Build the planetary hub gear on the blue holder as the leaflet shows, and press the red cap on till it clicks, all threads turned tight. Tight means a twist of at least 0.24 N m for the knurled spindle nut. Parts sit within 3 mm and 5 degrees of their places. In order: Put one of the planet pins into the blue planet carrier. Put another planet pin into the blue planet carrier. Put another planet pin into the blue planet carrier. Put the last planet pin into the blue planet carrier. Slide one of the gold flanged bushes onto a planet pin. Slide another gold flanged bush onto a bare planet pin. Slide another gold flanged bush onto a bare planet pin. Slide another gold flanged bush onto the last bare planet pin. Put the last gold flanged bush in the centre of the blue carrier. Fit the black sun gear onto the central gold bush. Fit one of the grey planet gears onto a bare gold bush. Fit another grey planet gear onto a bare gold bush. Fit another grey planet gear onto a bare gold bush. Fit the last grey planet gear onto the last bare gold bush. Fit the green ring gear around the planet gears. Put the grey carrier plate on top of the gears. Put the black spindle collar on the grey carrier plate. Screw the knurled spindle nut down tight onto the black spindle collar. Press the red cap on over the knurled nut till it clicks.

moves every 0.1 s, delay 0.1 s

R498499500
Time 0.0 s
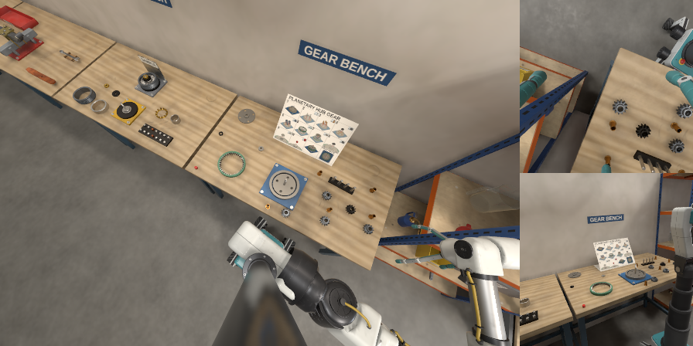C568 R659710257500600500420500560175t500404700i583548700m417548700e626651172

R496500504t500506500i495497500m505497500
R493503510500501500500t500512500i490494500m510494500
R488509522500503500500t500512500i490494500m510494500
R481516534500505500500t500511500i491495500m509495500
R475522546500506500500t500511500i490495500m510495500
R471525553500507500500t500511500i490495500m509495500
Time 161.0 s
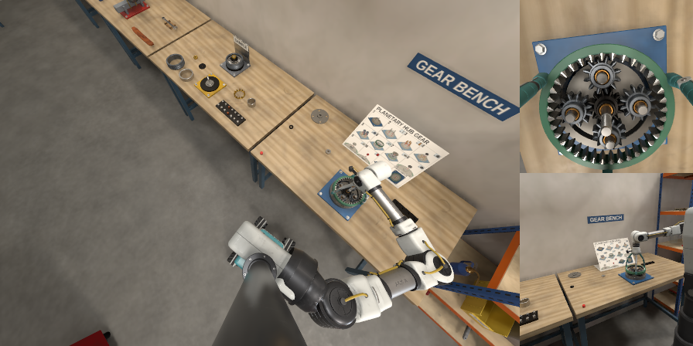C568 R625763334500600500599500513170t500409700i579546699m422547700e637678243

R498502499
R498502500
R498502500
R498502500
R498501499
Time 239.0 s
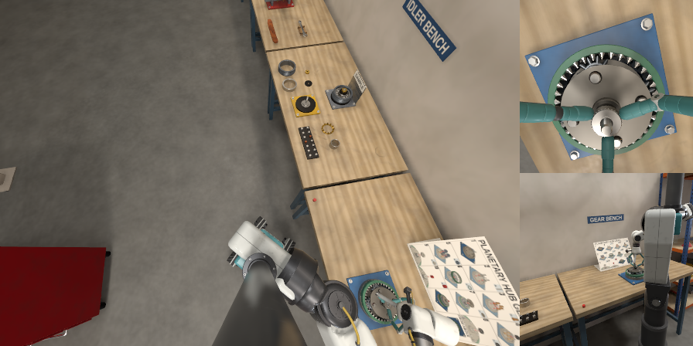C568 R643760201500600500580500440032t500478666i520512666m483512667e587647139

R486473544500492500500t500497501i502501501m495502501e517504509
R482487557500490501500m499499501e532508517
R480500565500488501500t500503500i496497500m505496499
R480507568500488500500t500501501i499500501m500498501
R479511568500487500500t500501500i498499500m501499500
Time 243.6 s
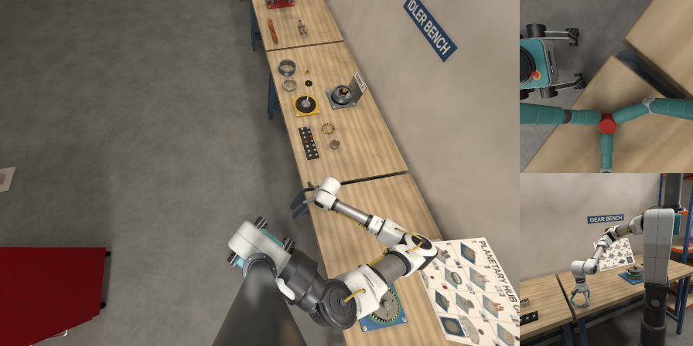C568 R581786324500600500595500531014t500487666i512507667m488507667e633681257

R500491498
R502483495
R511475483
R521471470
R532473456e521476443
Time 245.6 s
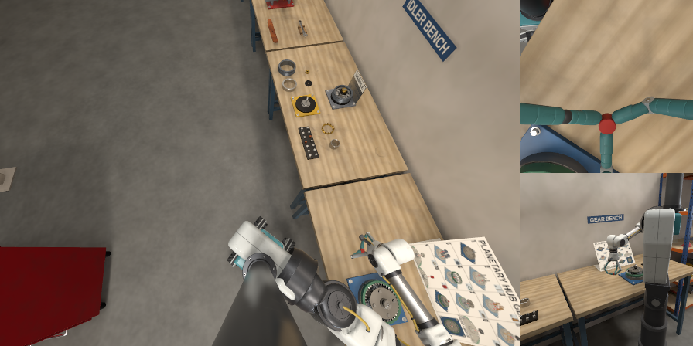C568 R626762254500600501595500531014t500488666i512507667m488507666e624656168

R521484429e441491443
R519484429
R519485429
R519485430
R518486431e448491470
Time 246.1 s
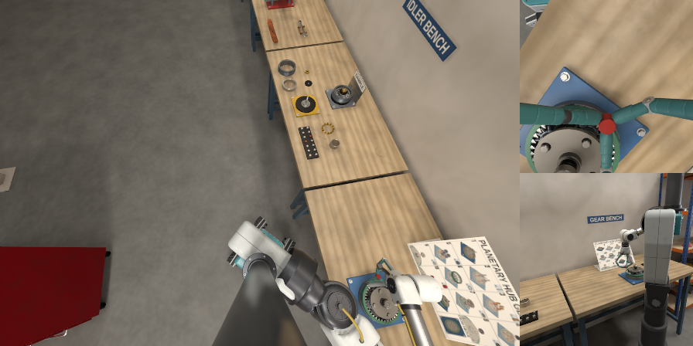C568 R636756227500600501595500531014t500488666i512507667m488507666e602652147

R517489436
R514496449
R510503464t500504498m507497496
R505505480
hold
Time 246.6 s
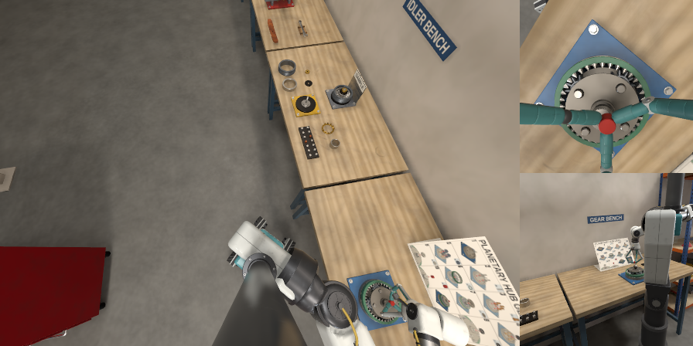C567 R643753204500600501595500531014t500488666i512507667m488507666e585648138

hold
hold
hold
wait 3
R500499502
hold
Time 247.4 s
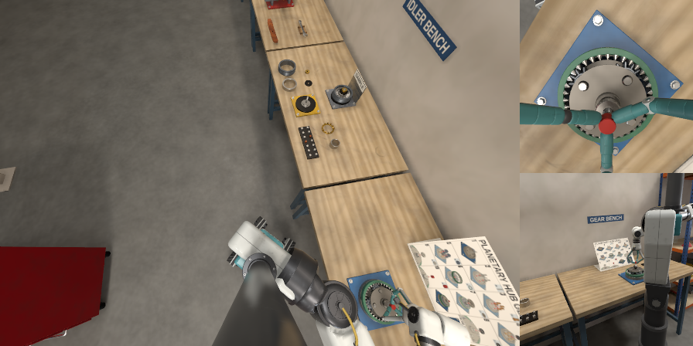C568 R643754201500600500595500531014t500488666i512507667m488507666e584647138

R500500502
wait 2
R499499501
hold
Rt500505498i491496496m509496496
R498500501t500508495i488494493m512494493
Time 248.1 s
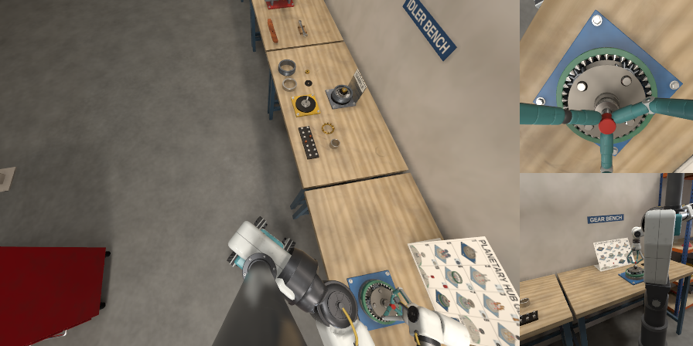C568 R643754201500600500595500531014t500488666i512507667m488507666e585647138

R498502501t500509495
R498504501i487493493m513494493
R498506502t500508497
R499506501
R499507501t500507497
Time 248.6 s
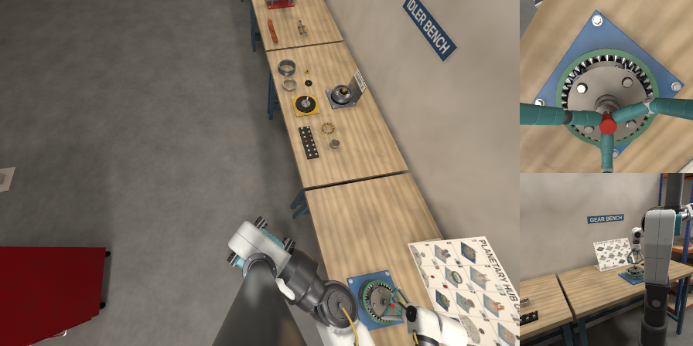C568 R643756201500600500595500531014t500489666i512507667m488508666e585647138

R499507501
R499508501
R499507501e503506501
R498506501e503504501
Re503503501
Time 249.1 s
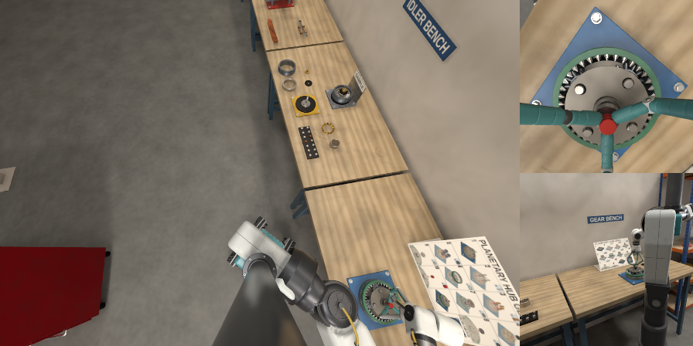C568 R643758201500600500595500531014t500489666i512507666m488508666e587648139

R498505501
hold
hold
Ri487494494
R498504502500500501500
hold
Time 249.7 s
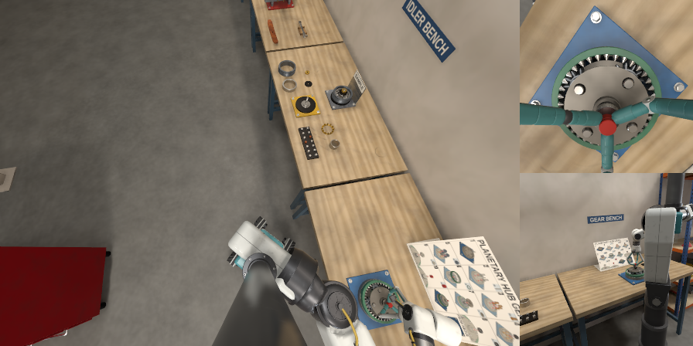C568 R644760201501600500595499531014t500489666i512507666m488508665e587650139

hold
hold
R498503501t500505498i490496496m510495496
R498502501t500502499i496498499m504498499
R498496501t500499500i500500501m500500501
R499486502t500499500i501500500m499500500
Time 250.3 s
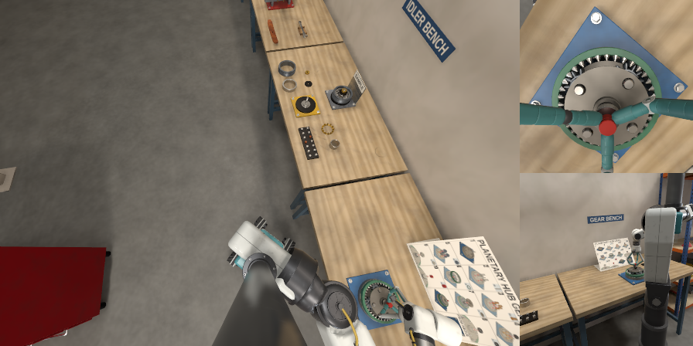C568 R644760201500600501595500531014t500488666i512507666m488508665e587650139

R499470502t500498500i502501500m499501500e492498497
R499453502t500500499i500500499m501500499e488498496
R498442501t500496500i503502500m498501500e484497494
R499440501t500490501i508504501m492504501e486497495
R499449500t500486501i510506501m489505501e492498498
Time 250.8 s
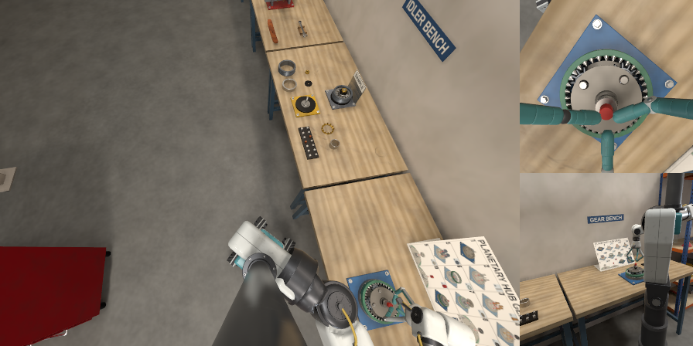C568 R643748202500600500595500531018t500486666i514508666m487509666e582648137

R499461501t500490501i508505501m492504501e496499499
R499476501m496502501
hold
hold
Rm499500500
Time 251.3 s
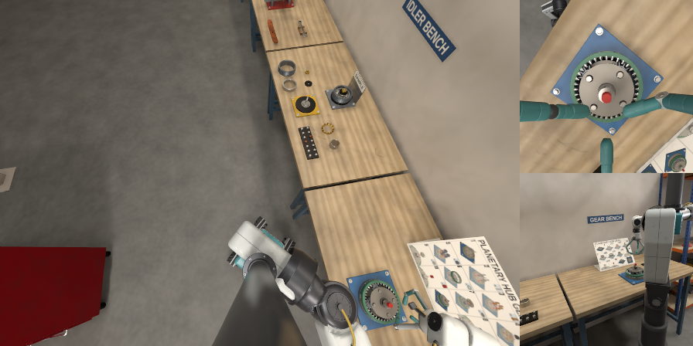C568 R643734202500600500595500531043t500472667i524514667m476514667e579647136

hold
hold
hold
hold
hold
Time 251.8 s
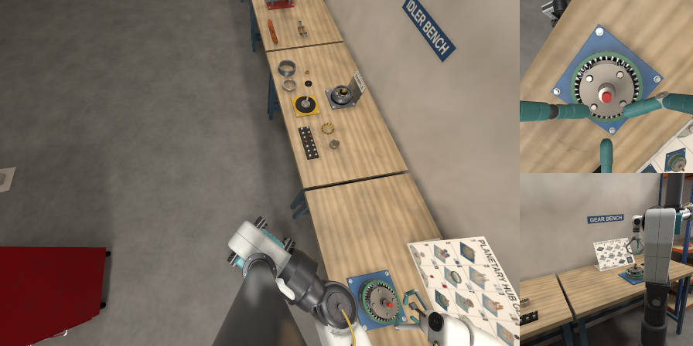C568 R643733202500600500595500531043t500472667i524514667m475514667e579647136

hold
hold
hold
hold
hold
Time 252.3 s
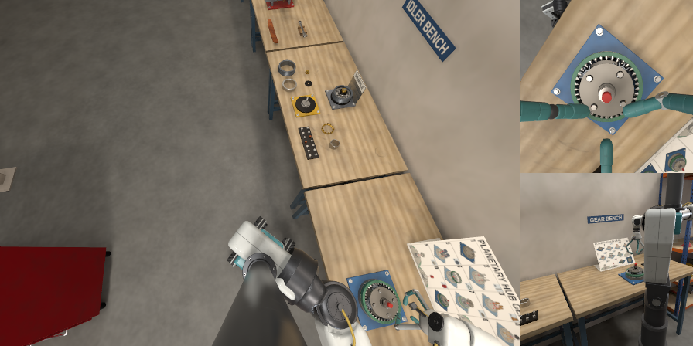C568 R643733202500600500595500531043t500472667i524514667m475514667e579647136

done
